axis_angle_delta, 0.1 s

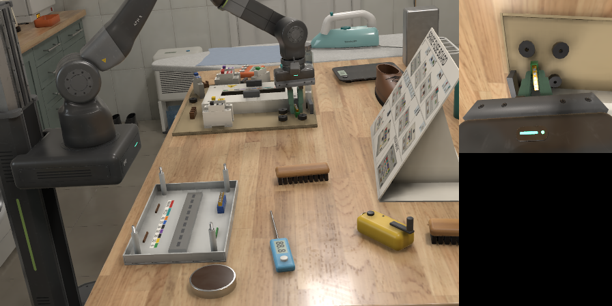R 640 140 886, 1 0 -100, -99 -13 -1, 13. Base. Camera 652 -1546 1460, -12 92 -38, 99 9 -10

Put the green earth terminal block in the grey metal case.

position: -0.1 0.0 0.2; rotation: -0.43 0.90 -0.08 0.2; gripper: 0.0
base: 0.0 0.0 0.0
